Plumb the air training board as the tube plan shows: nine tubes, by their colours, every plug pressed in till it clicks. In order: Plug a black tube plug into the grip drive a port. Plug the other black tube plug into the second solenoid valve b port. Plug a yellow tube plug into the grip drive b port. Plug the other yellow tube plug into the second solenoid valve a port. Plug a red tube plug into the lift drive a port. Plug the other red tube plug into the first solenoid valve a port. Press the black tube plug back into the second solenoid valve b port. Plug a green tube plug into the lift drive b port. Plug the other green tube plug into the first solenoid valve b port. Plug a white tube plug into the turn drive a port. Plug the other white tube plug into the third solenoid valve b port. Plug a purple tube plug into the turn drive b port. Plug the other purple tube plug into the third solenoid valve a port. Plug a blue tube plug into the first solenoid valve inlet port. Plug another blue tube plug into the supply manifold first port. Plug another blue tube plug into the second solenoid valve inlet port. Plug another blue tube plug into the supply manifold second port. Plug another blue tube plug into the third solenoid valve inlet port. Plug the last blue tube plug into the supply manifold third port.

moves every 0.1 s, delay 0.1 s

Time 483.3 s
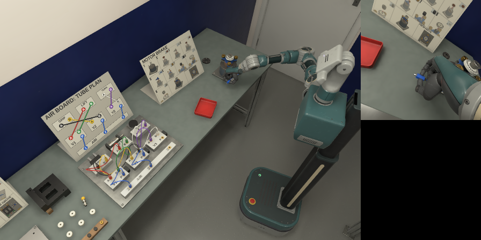C552 R577801564489599487421500562002t518534607i519556608m506545562r490542556l478542551e683755572

R497453492511489500500
R497461492512487499500
R497465493513486499500
R497467493514486499500
R498467492514487499500e491492502
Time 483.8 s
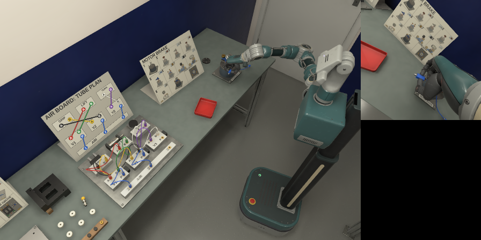C552 R575778562491600504411490545002t518534607i519556608m506545562r490542556l478542551e679752573

R498468492513487499500e491490502
R497468493513486499500
R497468493514486500500
R498467493514486500500
R499467493514487499500
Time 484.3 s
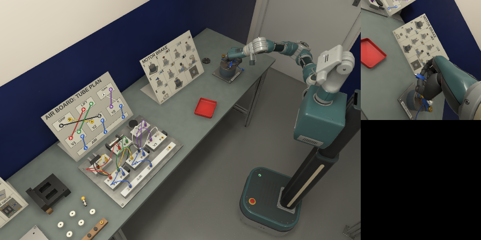C552 R574761560488596526403483519002t518534607i519556608m506545562r490542556l478542551e674748574

R498467492513487499500
R497469491513486499500
R496470488514486500500
R494472482514487500500
R491475473514487499500t501506496r500501500
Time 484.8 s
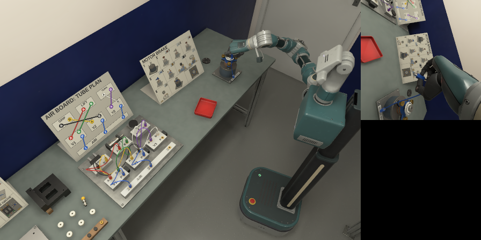C552 R572745557481587545402483490002t518534607i519556608m506545562r490542556l478542551e667745575

R488478463513486499500
R485483455512487499500
R483489450511489500500
R482494447510491500500
R482497446508492500500
